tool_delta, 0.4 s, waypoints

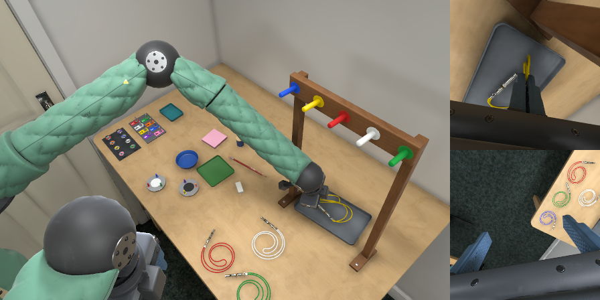R -171 517 162, 0 100 0, 17 0 99, 110. L 199 981 620, 26 94 24, 37 -33 87, 2. Camera 1024, -8 75 66, 99 11 0

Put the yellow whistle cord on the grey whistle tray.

R500500500500500500500 L512490519505507504498
